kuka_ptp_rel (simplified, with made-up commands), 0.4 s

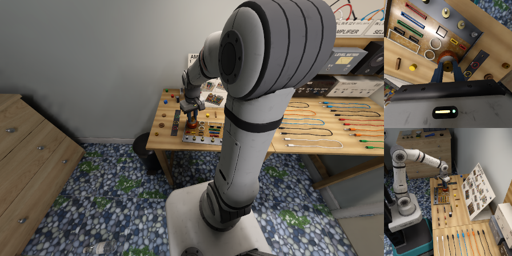R joints -2 7 122 0 52 166, 457 16 65, 0 0 -100, -28 96 0, 23. Torso joints 305. Base. Head -14 50. Camera -2 131 552, 62 -15 -77, -24 -97 0

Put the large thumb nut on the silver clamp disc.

PTP_REL {A1 0.05, A2 -0.15, A3 0.18, A4 -0.15, A5 -0.06, A6 -2.56}
GRIP(14.6)
